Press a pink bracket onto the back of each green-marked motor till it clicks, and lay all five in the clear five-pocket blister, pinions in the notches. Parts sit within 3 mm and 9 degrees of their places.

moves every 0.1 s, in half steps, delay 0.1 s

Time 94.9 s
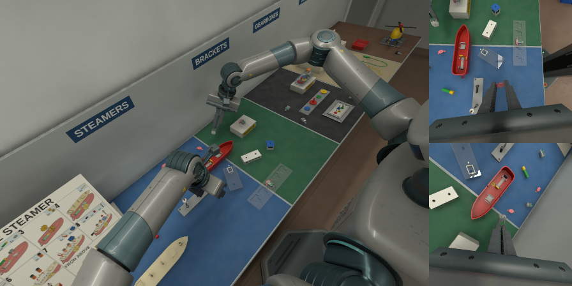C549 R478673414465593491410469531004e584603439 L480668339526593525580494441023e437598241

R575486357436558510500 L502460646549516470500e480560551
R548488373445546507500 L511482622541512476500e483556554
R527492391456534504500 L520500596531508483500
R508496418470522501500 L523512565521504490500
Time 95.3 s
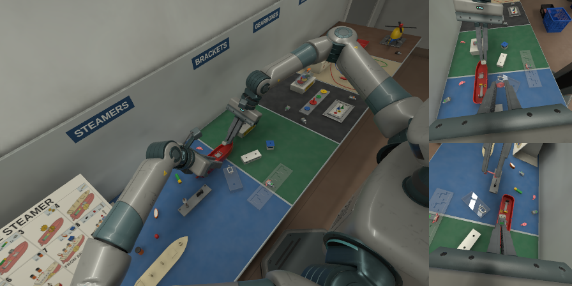C549 R491671391453584474429481568004e599604445 L480660363544578545573497432023e434606249

R500498441 L523516540511502494500
R499498465 L516512518
hold
R501498493499500501500
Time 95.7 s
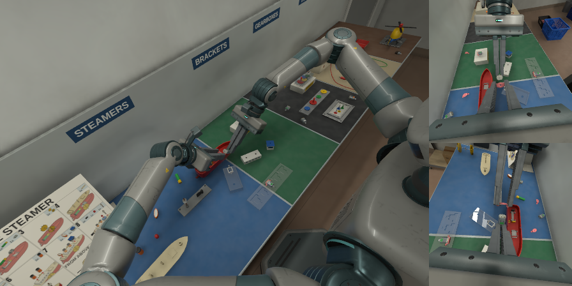C549 R491671380450581469436490576004e598605444 L483663371549571550572500430023e433611254

hold
hold
hold
hold
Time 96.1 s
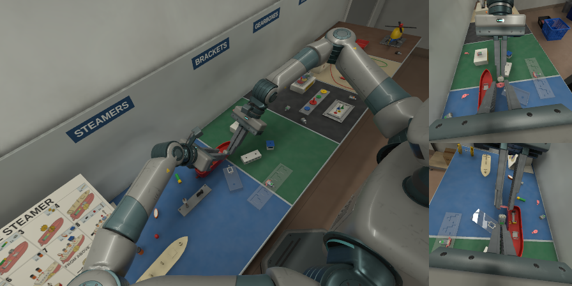C549 R491671379449580468436490576004e598605444 L483663372549571550572500430023e433611254

hold
hold
R501498499
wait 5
L507506501504502499500
L513512504508506497500
L514516506
L513512507
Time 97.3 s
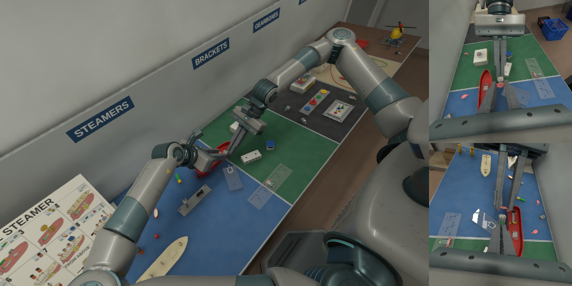C549 R491671379449580468436490576004e598605444 L484664372550570551571501429023e433613254

L510508507
L508504506
L507498504
L507496504
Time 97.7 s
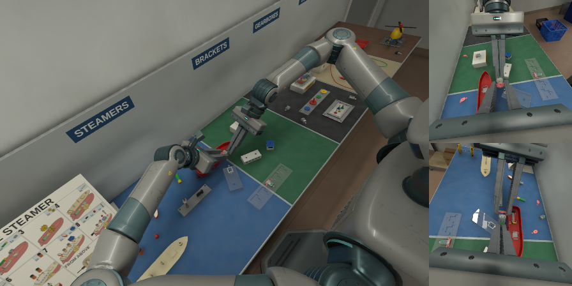C549 R491671379449580468436490576004e598605444 L485666373552568552570502428023e432615255

L508494506
L508496506
L508496506
L508496506
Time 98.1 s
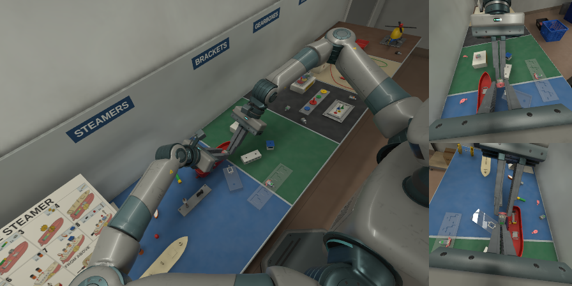C549 R491671379449580468436490576004e598605444 L486665374551568552570502428023e432614256

L508494503
L508494503
R500498497
L506496503
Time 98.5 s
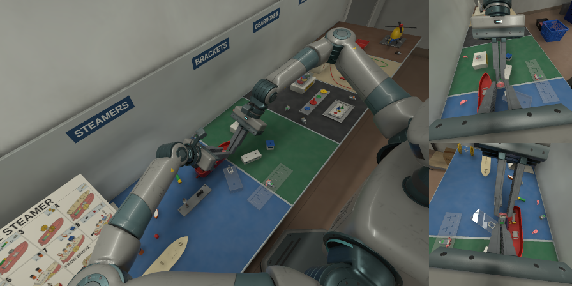C549 R491671379449580468436490576004e598605444 L487665375551568552570502428023e432614257

L504498501
L503500500
L501502499
R500498497 L503504500
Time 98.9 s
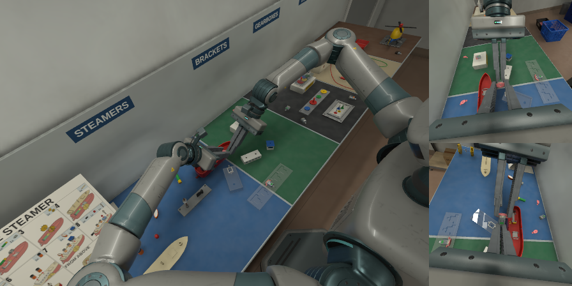C549 R491671379449580468436490576004e598606444 L487665375551569552570502428023e433613257

R497494494497500503500 L506508503
R494488492493500507500 L513512507
R490482487492500511500 L517516511
R486474483489498514500 L520522514
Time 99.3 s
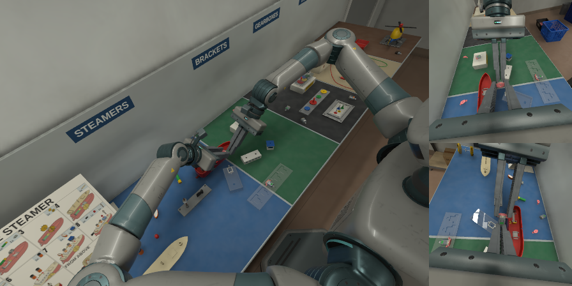C549 R491672379449580468436490576004e598606445 L487665375551568552570502429023e432614257

R482470479487498518500 L523524517
R479468476487496518500 L524526516
R480466475487496518500 L524526516
L524524513
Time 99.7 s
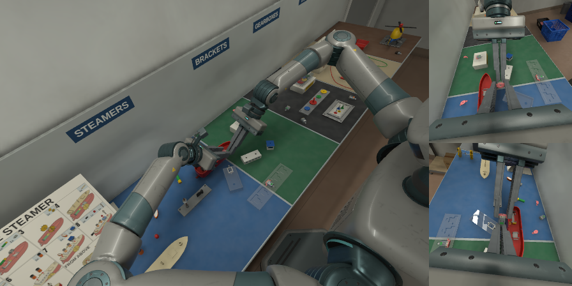C549 R491672380447578466437491577004e600608445 L487666376551569552570502429023e432614258

R487472479486492511500 L520518508
R493480484484488507500 L513510501
R499490493483486503500 L508502497
R503496500483486500500 L504498496e500498500
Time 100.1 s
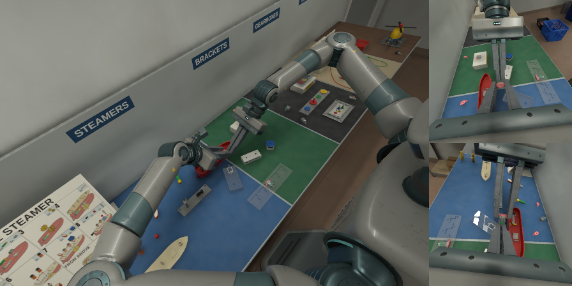C549 R491672379447576462435493576004e600610446 L487665375551569552570502429023e432614258

R504500501 L504498496
R504500501492494500500 L503496497
R504500501497498500500
hold
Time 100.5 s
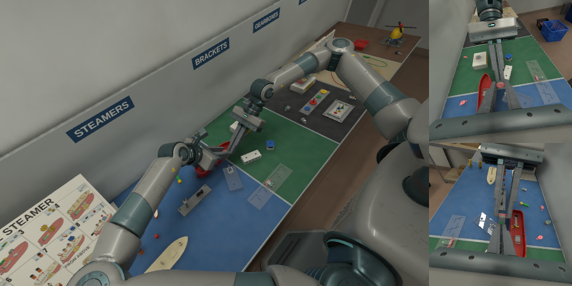C549 R491672379450573453430498572004e602616447 L488665375551568552570502429023e433613258

hold
L500496497500500500513
hold
hold
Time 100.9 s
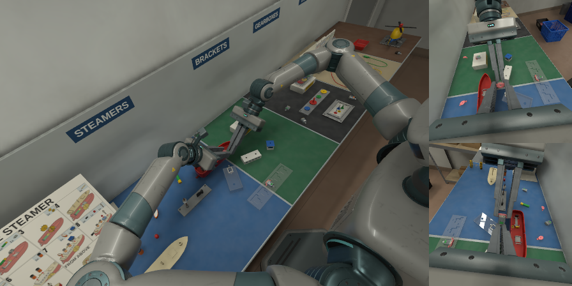C549 R491672379450573453430499571004e602616447 L488665375551568552570502429035e433613258

hold
L501498499
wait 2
L492492489500502500500
R503498497 L479484482501504504500
R508498492499506496500 L455478475504514518500
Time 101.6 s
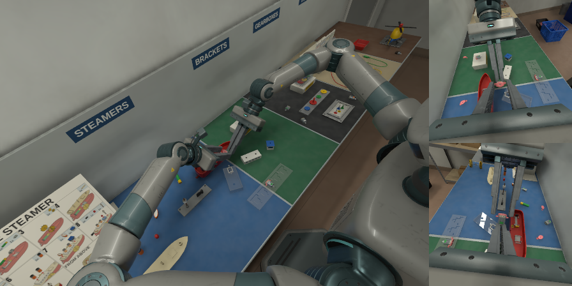C549 R491672379450573453430499572004e602616447 L487664374552568552570502428036e433613257

R516500482499512487500 L432478475509528537508
R530502467496526473500e479448487 L404484483511548557500
R544504453494540458500e465424479 L384492497513564569500
R556506441493556445500e452402469 L377502510510574575500
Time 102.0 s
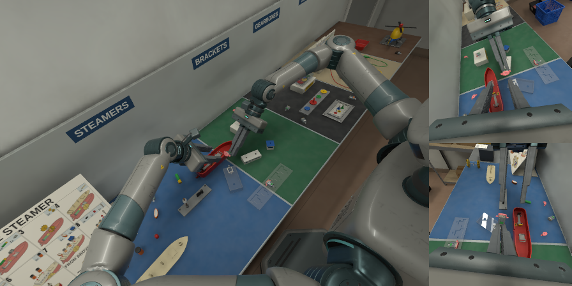C549 R494672376453576456437505577004e601613447 L475662371545576547554518418044e433612254

R565506432493566439500e441392458 L377508519507576575500
R572506428496574436500e429382444 L378512526503578574500
R576506424499580436500 L378514528500582571500
R578506422503586438500 L376514531496586569500e516476595
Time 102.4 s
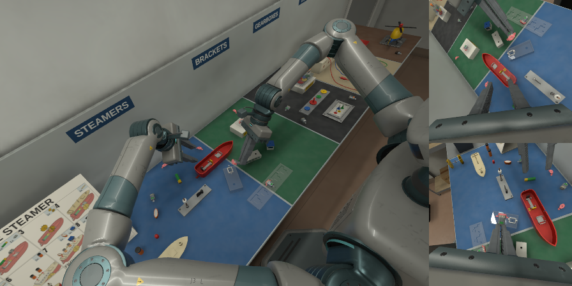C549 R504673366466588467473524593004e593596441 L455663374529589535505535406044e433609264

R581508419507594439500 L373516531490592566500e520478602
R582514421513596442500 L376514531486592562500e524478603
R579522424517596446500 L383512530483586557500
R572534433520590455500 L397510524482576550500
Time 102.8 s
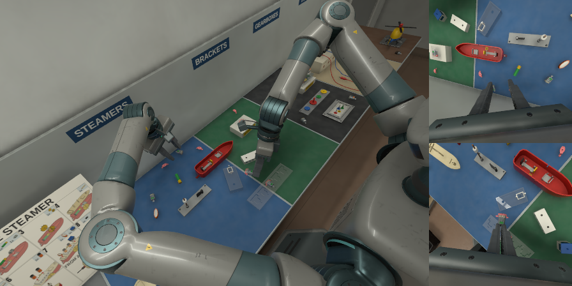C549 R516675353485598484529520594004e578576426 L435666379510597521449523417044e436605278

R559542446518578465500 L414508521483564540500
R545554460516560476500 L435504517484548530500
R530566473510538484500 L455504514489532520500
R518566484e445520462 L473502510493518513500
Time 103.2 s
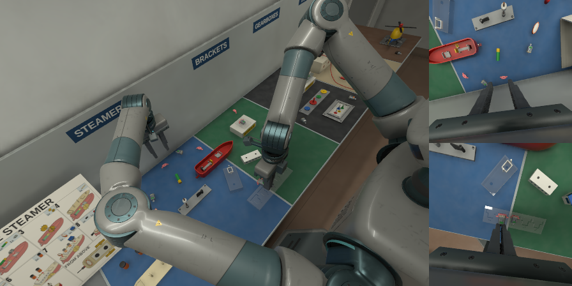C549 R525682344500600497567502574004e563566407 L421667382495599511421503439044e440604290

R510556493e462524482
R506536497e477518492 L496498501
hold
R503506500
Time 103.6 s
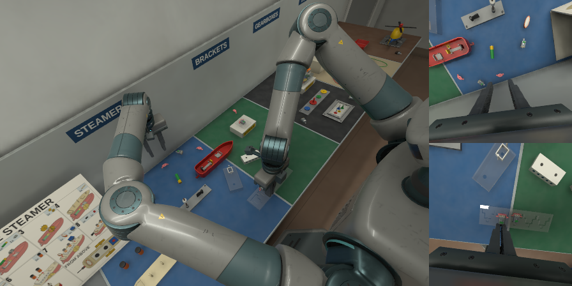C549 R526691343503600498571499570004e555569402 L418668383492599509418498443044e441604293

hold
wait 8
L504496501
hold
hold
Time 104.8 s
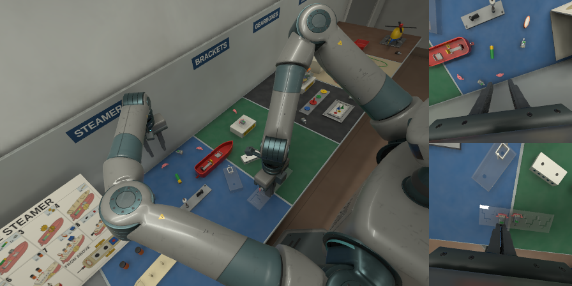C549 R526692343503600498571499571004e555570401 L418667383492599509418498443044e441604293

R503506500497500497500 L503498500
R503512503493500493500
R503520503490500490500
R503522503490500490500
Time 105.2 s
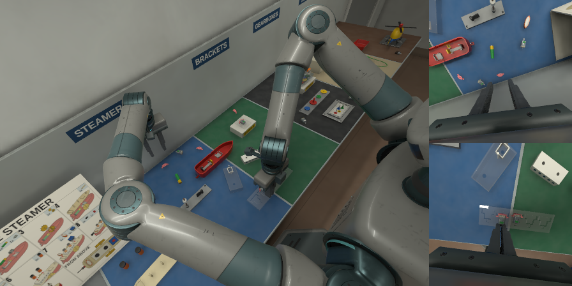C549 R526692343504600497571499571004e554571403 L418667383492599509418498443044e441604293

R504518501
R504514499
hold
R501504499500500500513
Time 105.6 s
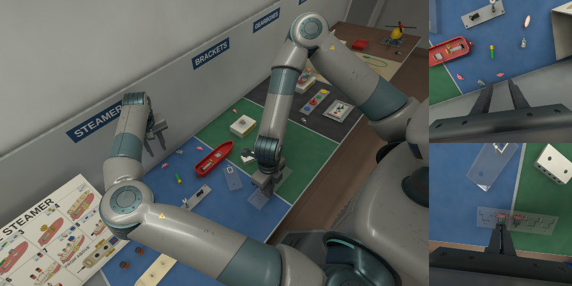C549 R527696343509599493571499571004e554576406 L418668383492599509418498443044e441604293

hold
hold
R503498500
hold
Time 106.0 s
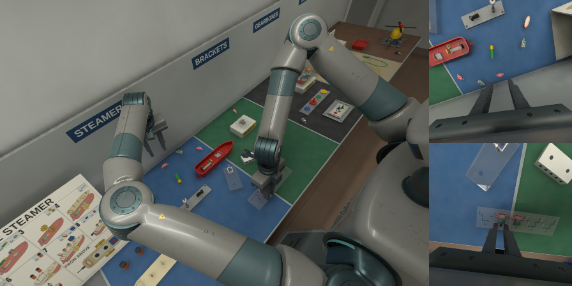C549 R527696343509599493571499571017e553577406 L418667383492599509418498443044e441604293

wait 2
R503482500 L503500503
R503460503500502500500 L500506506
R507424516501510501500 L499520507
R514396534503520500500 L499534507
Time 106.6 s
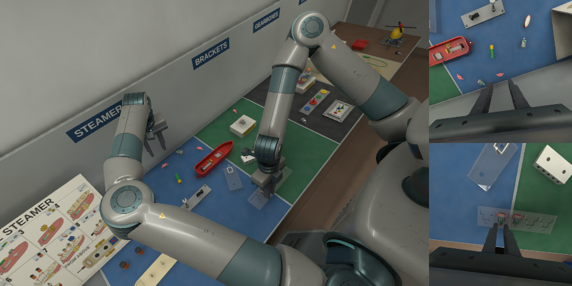C549 R527693343509599493571499570017e554576407 L418668384492599509418498443044e441604294

R527392572504536501500 L499550507500502500500
R540408610506548500500 L500558506
R551442644506556500500 L501562504
R557470664507560499500e651488578 L503560503
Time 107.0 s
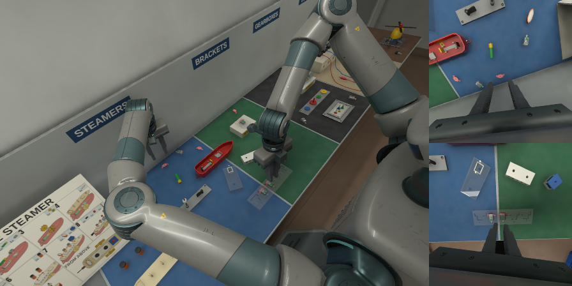C549 R530677355507600494583498555017e570566413 L418676385492599509417498444044e440608295

R561490671507562499500e649502572 L503550500
R561496674507562499500e650526576 L501540499
R562500675507562499500e653558585 L501526499
R561500677507562499500e657584589 L501516499
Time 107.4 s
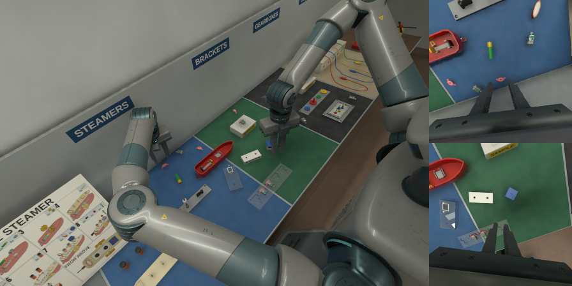C549 R539675383505600494597497524017e595565425 L417684385492599509417498444044e440612295

R562504678508562500500e651602580 L503508500
R561502680508562500500e644604565
R562502678508564500500e634596547
R561502680507564501500e619582528
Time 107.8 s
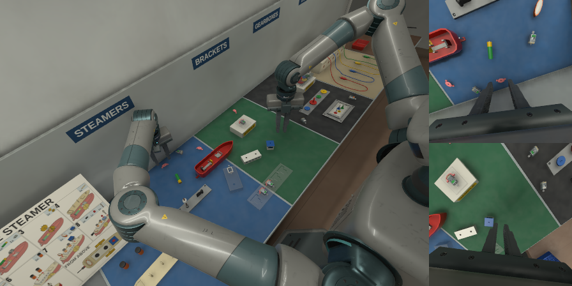C549 R549675411503600496599497489017e621579438 L418686385492599509417498444044e439614295

R562502678506564500500e603582521
R560502678506562500500
R558510671506560500500
R553520660507556501500
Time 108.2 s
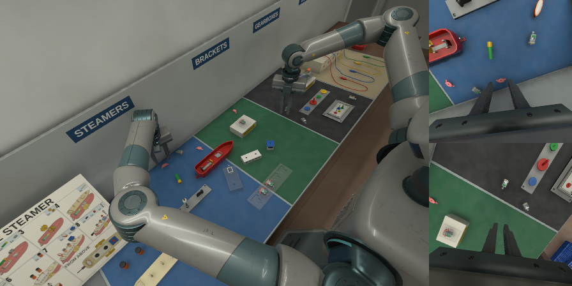C549 R558675439501600497590498456017e640593442 L418686385492599509417498444044e439614295

R543540627507546501500e531552508
R530556592506536500500e514554511
R518558552504522499500
R509548525503512500500 L500500497
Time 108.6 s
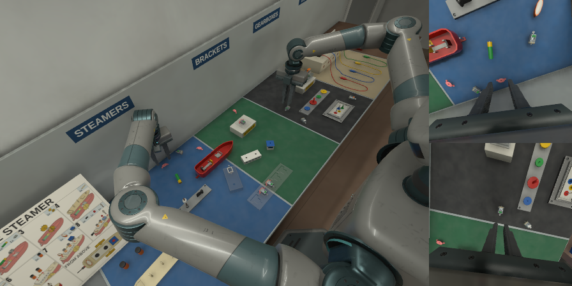C549 R565682459500600498576499435017e648601443 L418686385492599509417498444044e439614295

R501530507
hold
hold
hold
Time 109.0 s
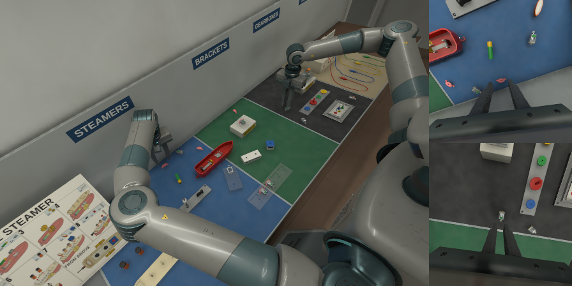C549 R566687461499600499573500432017e649605444 L418686385492599509417498444044e439614295

hold
hold
hold
R500496497
R499496496 L500498494
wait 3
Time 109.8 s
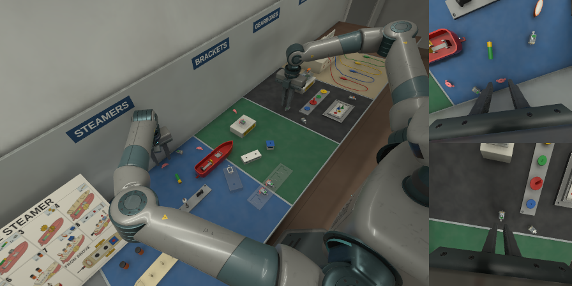C549 R565687461499600499573500432017e648605444 L418686385492599509417498444044e439614295

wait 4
R501506499 L497508500500498500500
R504518501501500499500 L493518504501496499500
R506534503 L492534506501494499500
R504546501 L492544508503494497500
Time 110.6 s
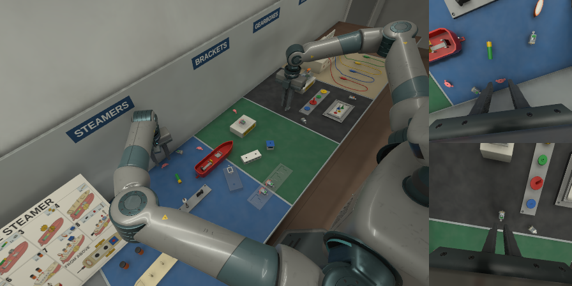C549 R566688461500600500573500432017e648605444 L417687385492599509418498443044e439615295

R503542500 L494546506
R501534499 L497542503
R503522500 L500530500
R503514500 L500520497
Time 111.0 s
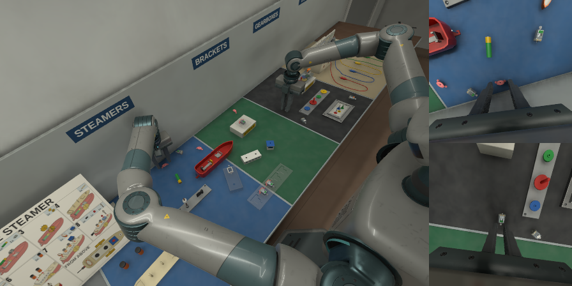C549 R566695462500600500573500432017e648608445 L416695387493599510419500441044e440619297

L500512497
hold
hold
hold
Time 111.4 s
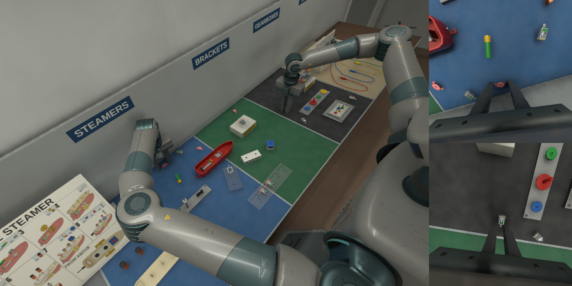C549 R566697462500600500573500432017e648609445 L416698387493599510419500441044e439621297

R501498499501500499483 L500498497500498500460
L500498497500498500460
L500498497500500500467
hold
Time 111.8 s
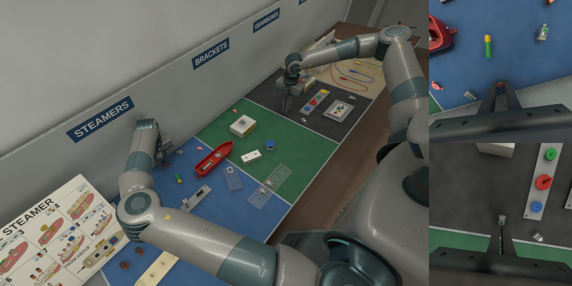C549 R566697462501600500573500432004e647609445 L416698387493599510420500441023e440621297

hold
hold
R500480497 L501488499
R499462496499498501500 L503474497
R496430490499488504500e507474493 L504450496501498501500e501472501
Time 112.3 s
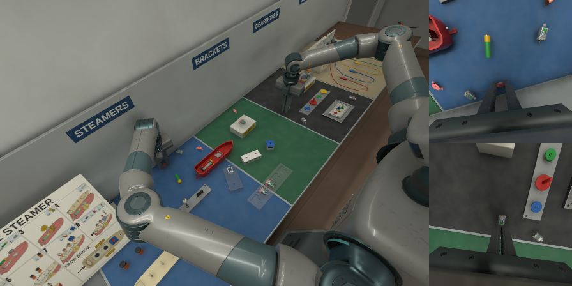C549 R566696462501600500573500432004e647609445 L416697387493599510419500441023e440621297

R489408480496470507500 L508428494501494499500e504458496
R477398460492442511500 L521410490506480492500
R463404438489416517500 L538400487510464484500
R450424414487398524500 L564402479513448476500
